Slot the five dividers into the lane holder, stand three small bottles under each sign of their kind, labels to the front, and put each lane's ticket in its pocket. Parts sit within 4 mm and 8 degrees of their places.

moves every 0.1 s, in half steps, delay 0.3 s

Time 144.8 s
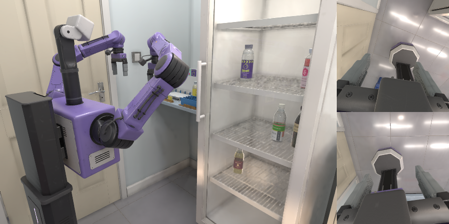C518 R489555501500600500576500435094e503522421 L425547590500600500576500435094e357523552

hold
R500496500 L500496500
R500490500e500490500 L500490500e500490500
R500478500e500478500 L500478500e500478500
R500466500e502464499 L500466500e498464501
R499454498e500456500 L499454498e500456500
R499444498e497450500 L499444498e503450498
R500442500e496448501 L500442500e505448496
R500444500e496448501 L500444500e505448496
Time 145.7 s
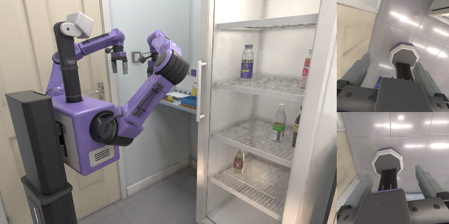C518 R490551501500600500576500435094e503518421 L425543590500600500576500435094e357519552

R500448500e498450501 L500448500e502450499
R500450500e500452500 L500450500e500450500
R500452500e500452500 L500450500e500450500
R500454500e502452499 L500454500e500452500
R500452500e500452500 L500452500e500452500
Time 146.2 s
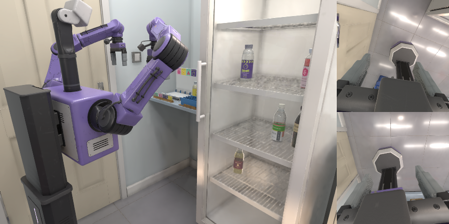C518 R489539501500600500576500435094e502506422 L425530590500600500576500435094e358507552

R500454500e502452499 L500454500e498452501
R500452500e500452500 L500452500e498452501
R499452498e500452500 L500452500e500452500
R499452498e500454500 L500454500e500452500
R500454500e500454500 L500454500e500452500
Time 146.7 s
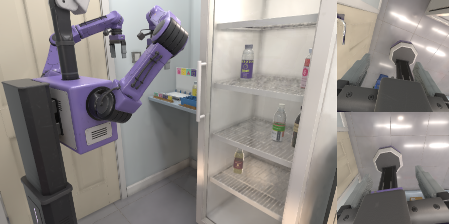C518 R490527501500600500576500435094e502495422 L425519590500600500576500435094e358496552

R500454500e500454500 L499454498e498454501
R500454500e500454500 L499454498e498454501
R500454500e500454500 L500454500e500454500
R500454500e500454500 L500454500e500454500
R500454500e500454500 L500452500e500452500
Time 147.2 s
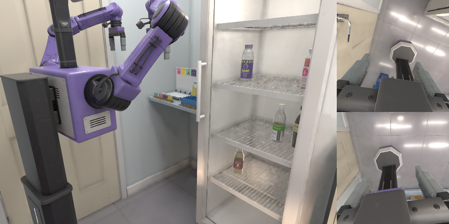C518 R490516501500600500576500435094e502484422 L425508590500600500576500435094e358485552

R500454500e500452500 L500452500e500452500
R500458500e503454500 L500458500e497454502
R500468500e506460498 L500468500e494460505
R500480500e506474498 L500480500e494474505
R500490500
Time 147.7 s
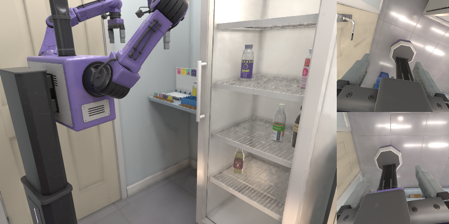C518 R490506501500600500576500435094e502473422 L425497590500600500576500435094e358474552

hold
hold
hold
Le504482479
Le509468461
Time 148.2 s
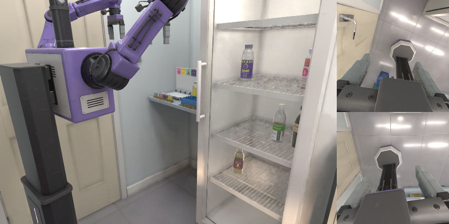C518 R489501501500600500576500435094e503468421 L425493590500600500576500435094e357469552

Le515458449
L500498497e518460447
Le524464445
Le529466446
Le534470445
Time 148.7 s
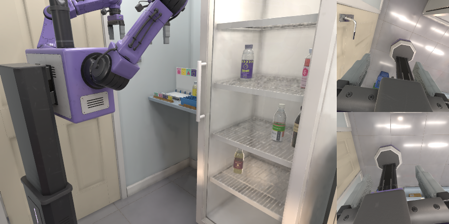C518 R489501501500600500576500435094e503468421 L425493590500600500576500435094e358464547

Le539474446
L498498501e532482459
hold
L500498500
hold
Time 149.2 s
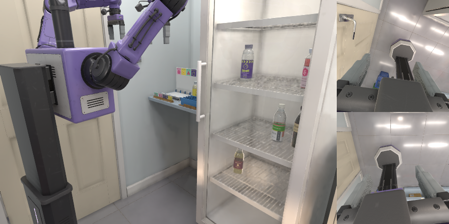C518 R489501501500600500576500435094e503468421 L425493590500600500576500435094e365456535

hold
R496526505 L503512480500504500480
R496554511 L508524457500508500461
R492582516 L514546425500512500500e448496494
R492598519 L522558402500516500480e422512526
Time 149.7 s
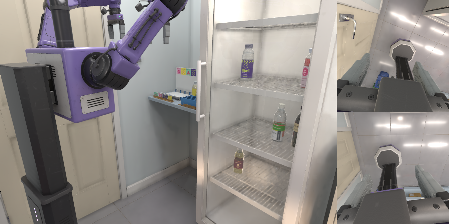C518 R489501501500600500576500435094e503468421 L425493590500600500576500435094e367455532

R487616522 L522566386500520500500e419524545
R485628526 L522568382500522500480e438526541
R483636525 L522572382500522500500e459528545
R486640521 L524574378497522500500e476534555
R486640518 L525572377497520500500e495540566
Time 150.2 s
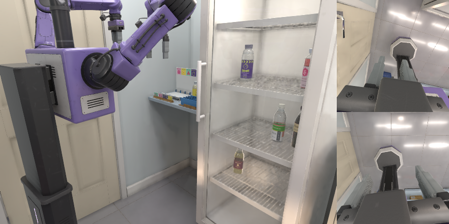C518 R488520505500600500576500435094e509473425 L429503573500600500569501428035e355456533

R485642516 L525572377497520500500e514544569
R482640516 L524572378499520498500e533540561
R480642513 L522574379497522500500e546524535
R479640508 L524572378497522500500e557504510
R479642506 L525572377498522501500e567490493
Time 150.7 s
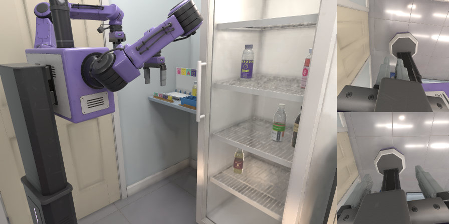C518 R484549510500600500576500435094e515483434 L434518547500600501557501418015e351464546

R480640503 L524570378498520501500e575488484
R480642500 L522568386497520500500e577490480
R479642498 L518556410497516500500e566494481
R476642495 L511540437497510500500e549496486
R475640493 L505522466
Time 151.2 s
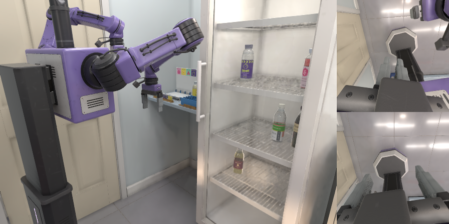C518 R479585512500600499576500435094e518495447 L440537517499600501541501409015e364465548

R474640489 L502508486499502498500
R474640485
R474640482
R473638477
R474638475
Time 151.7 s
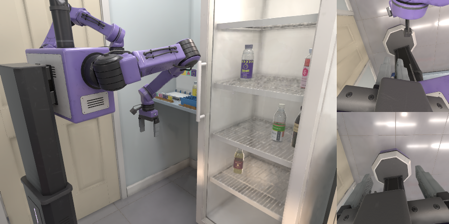C518 R473617511500600499576500435094e517512460 L442545503500600501533501406015e374463544

R473636470e470604517
R472636466
R471634461
R470632460
R469632455
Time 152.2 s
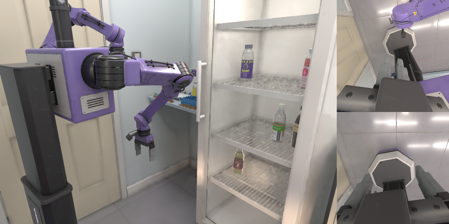C518 R466650505499600499576500435094e511534468 L442545503500600500533500406015e374463545

R467630452
R466628448e440602473
R465626446
R465624439
R465620436
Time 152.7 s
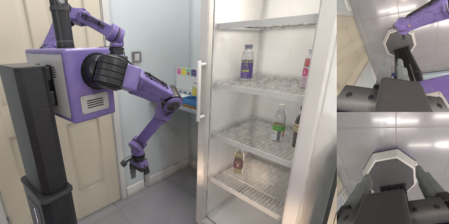C518 R459681495500600499576500435094e500558467 L442545503500600500533500406015e374464545

R466610438
R469598441
R473578450
R480560460
R488536477
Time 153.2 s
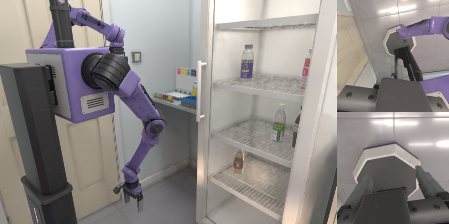C518 R450709481500600499576500435094e482580458 L442545503500600500533500406015e374464545

hold
hold
hold
hold
hold
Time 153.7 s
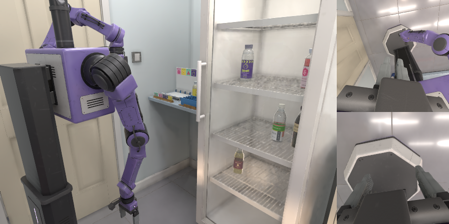C518 R446722473500600500576500435094e467589451 L442545503500600500533500406015e374464545

L499506498498502501500
L497522500496506505500e508496491
L495544504493510510500e516488478
L493564510490514513500e523480463
L491578522488516511500e527478455
L491586539490516507500e529478446
